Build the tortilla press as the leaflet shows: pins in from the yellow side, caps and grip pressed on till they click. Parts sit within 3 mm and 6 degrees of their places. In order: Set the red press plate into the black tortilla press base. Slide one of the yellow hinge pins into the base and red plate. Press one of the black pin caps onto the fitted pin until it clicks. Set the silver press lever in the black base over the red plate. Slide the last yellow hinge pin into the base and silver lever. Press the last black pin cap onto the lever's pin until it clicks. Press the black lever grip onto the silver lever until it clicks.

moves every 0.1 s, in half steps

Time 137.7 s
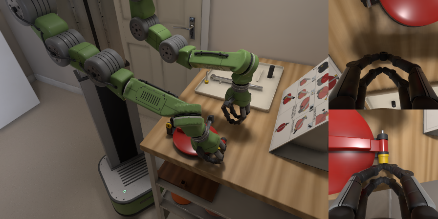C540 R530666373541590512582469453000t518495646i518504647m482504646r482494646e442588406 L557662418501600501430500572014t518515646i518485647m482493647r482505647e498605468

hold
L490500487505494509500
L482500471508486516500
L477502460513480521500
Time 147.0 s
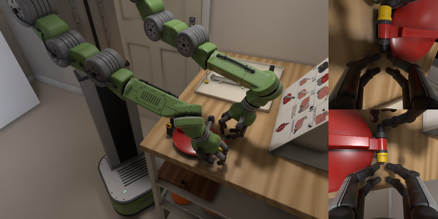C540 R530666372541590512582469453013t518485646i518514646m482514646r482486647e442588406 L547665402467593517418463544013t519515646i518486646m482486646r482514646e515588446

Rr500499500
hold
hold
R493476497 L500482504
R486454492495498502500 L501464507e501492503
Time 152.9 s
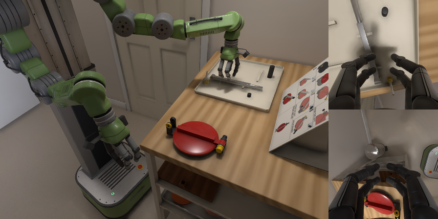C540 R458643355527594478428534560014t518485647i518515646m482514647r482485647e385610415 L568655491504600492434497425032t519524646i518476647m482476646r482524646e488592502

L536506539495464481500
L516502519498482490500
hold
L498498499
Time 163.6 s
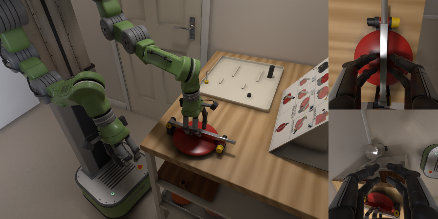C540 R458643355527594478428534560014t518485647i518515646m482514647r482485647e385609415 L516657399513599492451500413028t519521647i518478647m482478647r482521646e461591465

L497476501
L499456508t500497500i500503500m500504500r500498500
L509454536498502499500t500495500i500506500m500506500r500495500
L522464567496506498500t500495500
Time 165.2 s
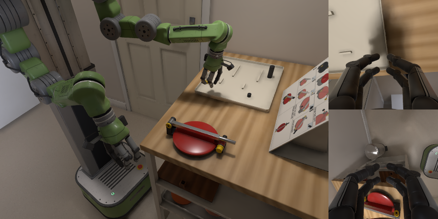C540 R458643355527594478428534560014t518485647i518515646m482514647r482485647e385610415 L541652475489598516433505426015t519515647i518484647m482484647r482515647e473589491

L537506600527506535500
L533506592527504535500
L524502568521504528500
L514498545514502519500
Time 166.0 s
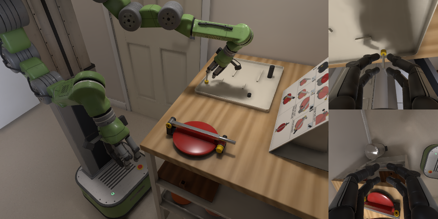C540 R458643355527594478428534560014t518485647i518515646m482514647r482485647e385610415 L548653495465587534430500428015t519515647i518484647m482484647r482515647e497578491

hold
hold
hold
L496498498
hold
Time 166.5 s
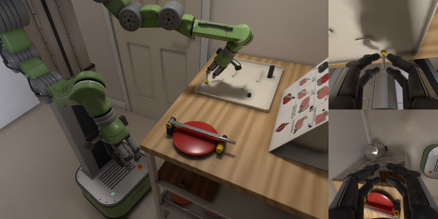C540 R458643355526594478428534560014t518485647i518515646m482514647r482485647e385610415 L549654495465587534430500428015t519515647i518484647m482484647r482515647e497578491

L494496498
hold
hold
hold
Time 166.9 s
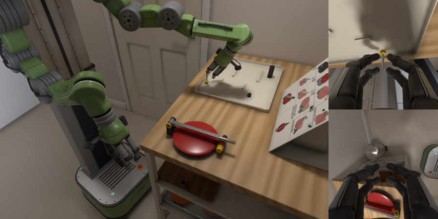C540 R458643355527594478428534560014t518485647i518515646m482514647r482485647e385610415 L548653495465587534430500428015t519515647i518484647m482484647r482515647e497578491

Re503498499 L493518506e497522501
Re503496499 L487536510500502500500e491542505
L484542513
L486540512
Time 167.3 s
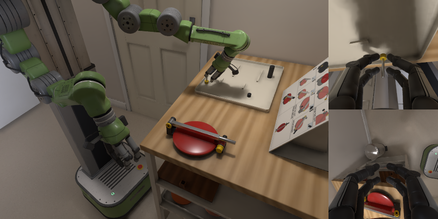C540 R458643355526594478428534560014t518485647i518515646m482514647r482485647e385609416 L546661497465587534430500429015t519515647i518484647m482484647r482515647e495585492

L487536510
L487530510
L491516505
L496502500498500499500
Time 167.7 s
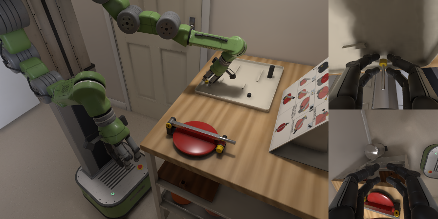C540 R458643355526594478428534560014t518485647i518515646m482514647r482485647e385609416 L545667498465587534430500429015t519515647i518484647m482484647r482515647e494589493

hold
Lt500497500i500503500m500503500r500497500
Lt500495500i500505500m500505500r500495500
Lt500495500i500505500m500505500r500495500
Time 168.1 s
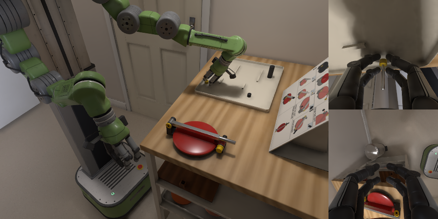C540 R458643355526594478428534560014t518485647i518515646m482514647r482485647e385609415 L545667498465588534430500429008t519511647i518487647m482487647r482512647e494589493

Lt500495500i500505500m500505500r500495500
Lt500495500i500505500m500505500r500495500
Lt500495500i500505500m500501500r500499500
Lt500498500i500503500m500502499r500498499
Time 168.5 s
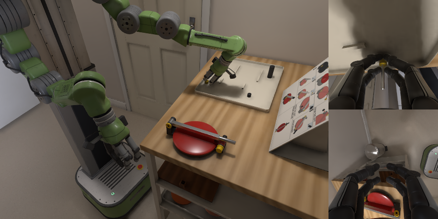C540 R458643355526594478428534560014t518485647i518515646m482514647r482485647e385609415 L545666498465588534430500429000t519506647i518492647m482489648r482511648e494588493

Lt500497498i500505497m500507497r500493497
Lt500495497i500509495m500512495r500488495
Lt500494497i500509495m500512495r500488495
Lt500498499i500503499m500506498r500494498
Li500503499
hold
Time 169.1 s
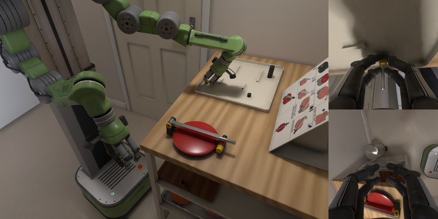C540 R458643355526594478428534560014t518485647i518515646m482514647r482485647e385609415 L545667498465588534430500429000t519506646i518493646m482490647r482510647e494589493

Re500488500 L497496501e505488498
L497486501e503490499
L497472501e494500500
L496456500e488506502
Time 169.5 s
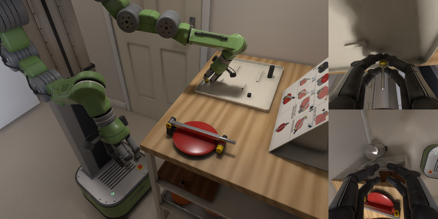C540 R458643355526594478427534560014t518485647i518515646m482514647r482485647e384608416 L545664498466588534430500429000t519506646i518493646m482490647r482510647e494588493

L496444500e491498501
L496448500
L496460500
L496478500
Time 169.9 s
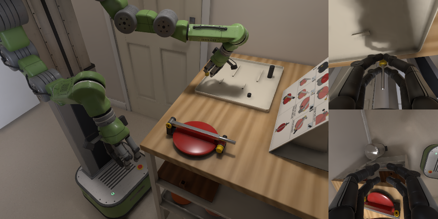C540 R458643355526594478428534560014t518485647i518515646m482514647r482485647e384607416 L545654498466588534430500429000t519506646i518493646m482490647r482510647e492586494

hold
hold
Lt500499499i500503498
L496496498
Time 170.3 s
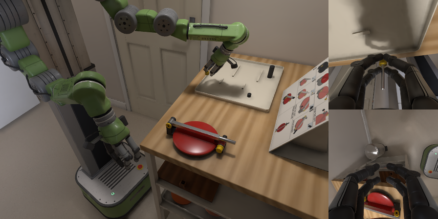C540 R458643355526594478428534560014t518485647i518515646m482514647r482485647e384607416 L545653498466588534430500429000t519506646i518493646m482490647r482510647e492585494

L488486486492504499500t500498499
L477474471482510497500i500503499
L462460452471516497500
L450450434461522495500
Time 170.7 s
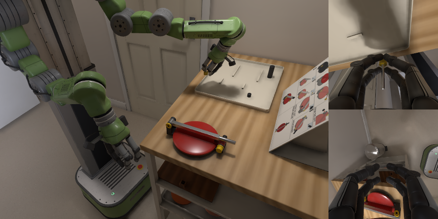C540 R458643355526594478428534560014t518485647i518515646m482514647r482485647e384607416 L541648491470592525425493435000t519506646i518493646m482490647r482510647e485584494

L442454420456526492500
L439464412456530492500e431508504
L437476407457532493500e435518501
L436486404460532492500e440520499
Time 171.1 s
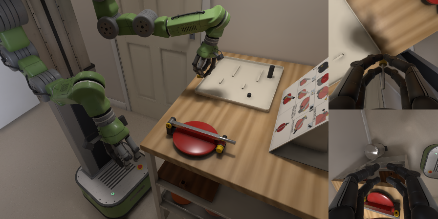C540 R458643355527594478428534560014t518485647i518515646m482514647r482485647e384607416 L528640472479598499411481458000t519506646i518493646m482490647r482510647e468586495

Re503500499 L436492404464532494500e447524498
L436494404466532494500
L436494402465532496500
L438494403465532496500
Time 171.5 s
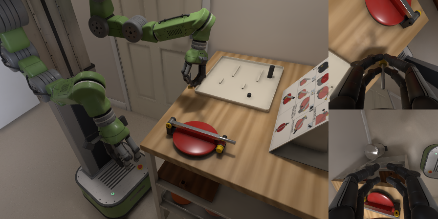C540 R458643355526594478428534560014t518485647i518515646m482514647r482485647e384608416 L515639450481596478403478486000t519506646i518493646m482490647r482510647e457591495

L438494405462532497500
L438496405460532498500
L438496405456532497500
L438498405451532497500
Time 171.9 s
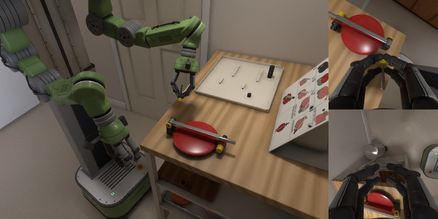C540 R458643355526594478428534560014t518485647i518515646m482514647r482485647e384608416 L502638428476587457403481516000t519506646i518493646m482490647r482510647e451596494

L438504405447530498500
L439512406443528496500
L441526408438526492500
L445540414437522489500
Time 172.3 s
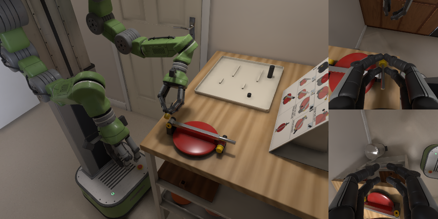C540 R458643355527594478428534560014t518485647i518515646m482514647r482485647e384608416 L488640407466565432409497542000t519506646i518493646m482490647r482510647e446605494

L458554435446514490500
L472560458459508494500
L485554483476504496500
L497542501488502497500
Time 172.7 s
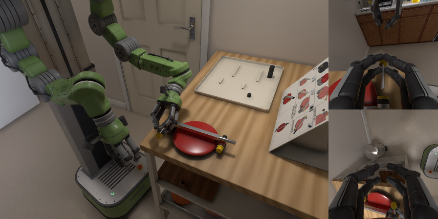C540 R458643355527594478428534560014t518485647i518515646m482514647r482485647e384608416 L481651396463543418414516548000t519506646i518493646m482490647r482510647e444614495

L501524507
L500508504
hold
hold
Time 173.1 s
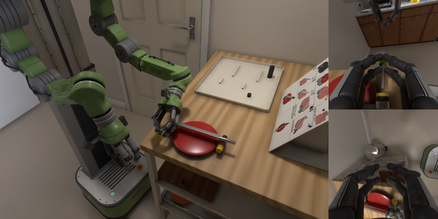C540 R458643355527594478428534560014t518485647i518515646m482514647r482485647e384608416 L482654397463542417414517548000t519506646i518493646m482490647r482510647e445615495

L502498505499498502500
L504498510498498504500
L507498516
L507500516
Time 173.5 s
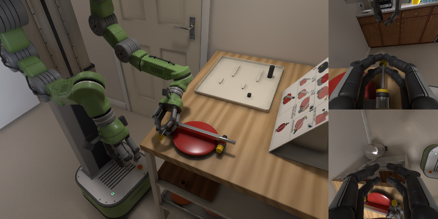C540 R458643355527594478428534560014t518485647i518515646m482514647r482485647e384608416 L483654398463541417413516547000t519506646i518493646m482490647r482510647e445615496

L507500516
L505498515
L507498516
L507500516
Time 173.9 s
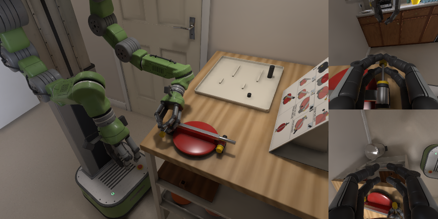C540 R458643355527594478428534560014t518485647i518515646m482514647r482485647e384608416 L485654401463541417413516547000t519506646i518493646m482490647r482510647e445615496

L502500510
hold
L499498502
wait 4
L498498504
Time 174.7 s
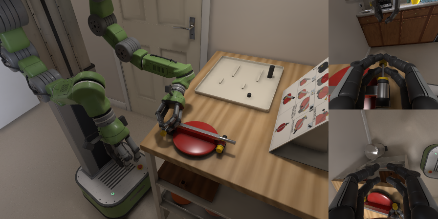C540 R458643355527594478428534560014t518485647i518515646m482514647r482485647e384608416 L485654403463541417413516547000t519506646i518493646m482490647r482510647e445615497

hold
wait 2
Lt500499499i500502499m500505497r500495497
Lt500504500i500497500m500501499r500500499
Lt500509500i500492500m500495499r500505499
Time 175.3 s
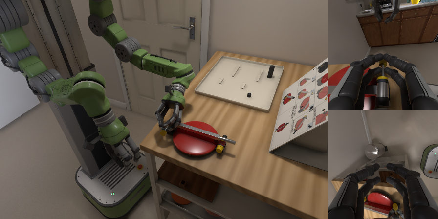C540 R458643355527594478428534560014t518485647i518515646m482514647r482485647e384608416 L485654403463541417413516547000t519507646i518493646m482489647r482510647e445615497

Lt500510501i500490501m500494500r500507500
Lm500494500r500506500
hold
Lr500501500
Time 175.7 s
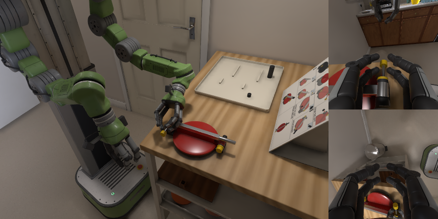C540 R458643355527594478428534560014t518485647i518515646m482514647r482485647e384608416 L485654403463541417413516547018t519517647i518483647m482483647r482517647e445615497

hold
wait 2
L497478503
L497456507501500498500t500503500i500497500m500497500r500503500
L517448516506498485500t500508500i500492500m500492500r500508500
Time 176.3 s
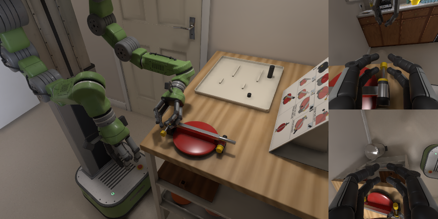C540 R458643355527594478428534560014t518485647i518515646m482514647r482485647e384608416 L485649403463541417413516547020t519518647i518482647m482482647r482517647e444614497

L544456525514498467500
L573476532522498451500
L594498541527498440500
L601508548531502435500
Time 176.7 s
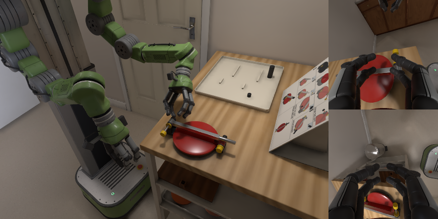C540 R458643355527594478428534560014t518485647i518515646m482514647r482485647e384608416 L501645411482563424422538549034t519525647i518475647m482475647r482525647e445611497

L600510556536506435500
L596510566539512438500
L591512572539516443500
L588512575539520447500
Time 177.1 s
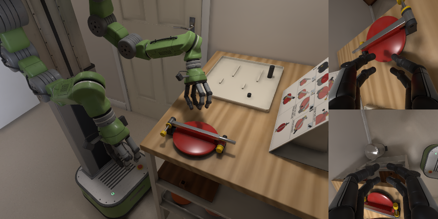C540 R458643355527594478428534560014t518485647i518515646m482514647r482485647e384608416 L523648425511582444449553568034t519525647i518475647m482475647r482525647e449611496

L587514577540522451500
L591514574537524457500
L597514570536526461500
L600516567532528464500
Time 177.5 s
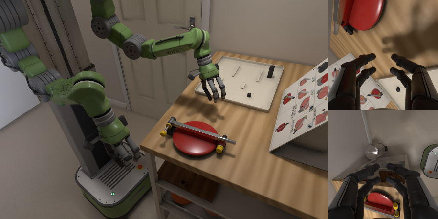C540 R458643355527594478428534560014t518485647i518515646m482514647r482485647e384608416 L544651442531588464480543588034t519525647i518475647m482475647r482525647e456611495

L599516565528528464500
L599516565526528459500
L597516564527528455500
L593514562531524452500
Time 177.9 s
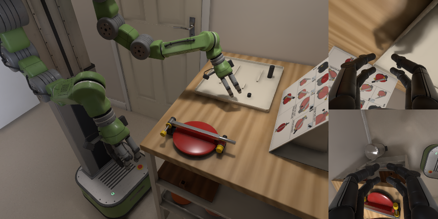C540 R458643355527594478428534560014t518485647i518515646m482514647r482485647e384608416 L567655456549583473510525596034t519525647i518475647m482475647r482525647e463613496

L586514559531518450500
L566512545525514456500
L542508528517508468500
L520504515509504482500
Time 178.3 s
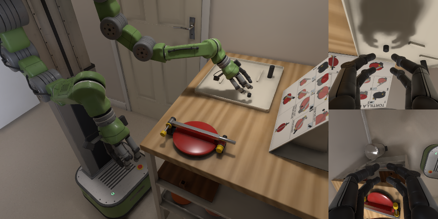C540 R458643355527594478428534560014t518485647i518515646m482514647r482485647e384608416 L583657466570569481525502597034t519525647i518475647m482475647r482525647e465616498

hold
hold
L496498498
hold
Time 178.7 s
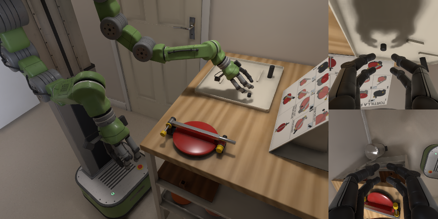C540 R458643355527594478428534560014t518485647i518515646m482514647r482485647e384608416 L584657467571568481526500597034t519525647i518475647m482475647r482525647e464616498

hold
L505510498
L514522497500498500500
L517528496
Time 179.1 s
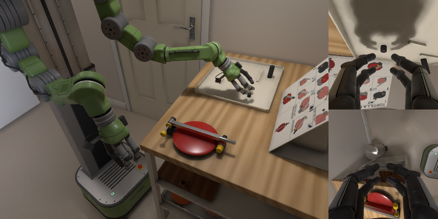C540 R458643355527594478428534560014t518485647i518515646m482514647r482485647e384608416 L586660466571568481525500597034t519525647i518475647m482475647r482525647e466616498

L518528494t500497500i500502500m500503500r500498500
L515524495501500498500t500496499i500505499m500505499r500495499
L512518496t500498500i500502500m500502500r500498500
L505508498
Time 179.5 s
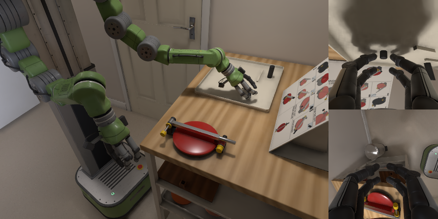C540 R458643355526594478428534560014t518485647i518515646m482514647r482485647e384608416 L590666465572567482525500597028t519522646i518478646m482478646r482522646e470615496

L499502502
hold
Lt500495500i500505500m500505500r500495500
hold
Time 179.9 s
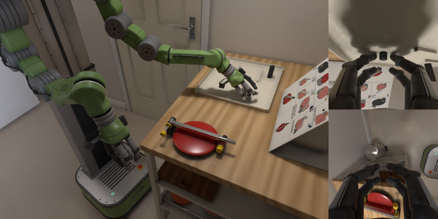C540 R458643355527594478428534560014t518485647i518515646m482514647r482485647e384608416 L590666465572567482525500597027t519521647i518478647m482478647r482522647e470615496

Lt500495500i500505500m500505500r500495500
Lt500495500i500505500m500505500r500495500
Lt500495500i500505500m500505500r500495500
Lt500495500i500505500m500505500r500495500
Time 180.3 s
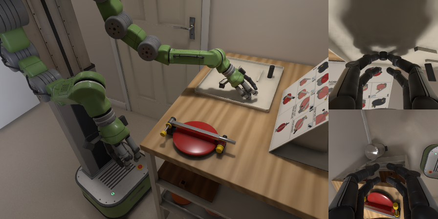C540 R458643355526594478428534560014t518485647i518515646m482514647r482485647e384608416 L590666465572567482525500597016t519515647i518484647m482485647r482515647e470615496

Lt500500499i500500499m500505500r500495500
Lt500501499i500500499m500505500r500495500
L498498499m500505500r500495500
Lm500505500r500495500
